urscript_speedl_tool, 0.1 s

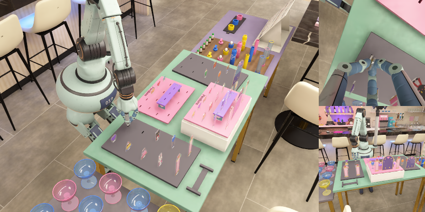R -130 970 913, 0 100 -1, 86 0 -52, 0, tips 0 -10 146, 5 4 146, -5 4 145. Base. Camera 1019, 1 69 72, 100 -1 0

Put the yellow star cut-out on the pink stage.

speedl(in_tool([0.058, -0.012, -0.076, 0.00, 0.00, 0.00]), a=5)
rq_move(185)
set_thumb([0.000, 0.000, 0.000])
set_index([0.000, 0.000, 0.000])
set_middle([0.000, 0.000, 0.000])
set_base([0.000, 0.000, 0.00])
